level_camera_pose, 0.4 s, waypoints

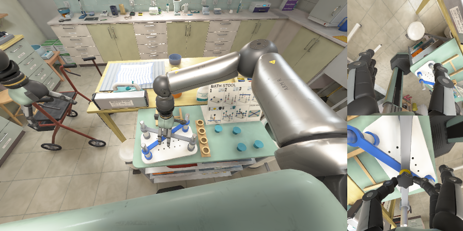R -34 586 330, 0 100 0, -18 0 -98, 29, tips 0 -24 144, 23 79 145, 0 23 146, -23 77 145. L -496 397 312, 0 100 -1, 64 1 77, 126, tips 0 76 145, 23 -74 147, 0 -74 147, -23 -74 147. Base. Camera 762, 0 80 59, 100 0 0
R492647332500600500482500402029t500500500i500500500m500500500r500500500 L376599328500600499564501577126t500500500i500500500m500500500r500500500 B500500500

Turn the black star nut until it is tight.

R492647333500600500411500454014t500529486m500455474
